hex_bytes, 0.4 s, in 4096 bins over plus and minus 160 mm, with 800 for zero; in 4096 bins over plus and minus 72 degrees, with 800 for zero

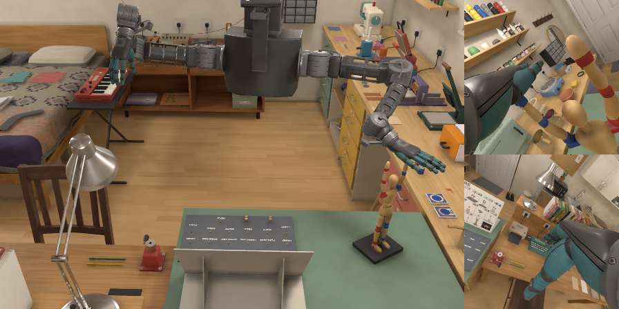R -385 577 1495, 0 100 0, -20 0 -98, 96, tips 15 -12 123, 21 106 124, 4 106 125, -13 107 122. L 625 845 1235, 34 88 -32, -54 47 70, 29, tips 55 -104 74, 27 -143 97, 4 -153 102, -17 -145 98. Base. Camera 1186, 0 52 85, 100 0 0

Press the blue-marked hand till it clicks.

8008008008008008000008008008008008008008008008008008008007D482986D800800800B38800800800800800800800800800800800800800800800
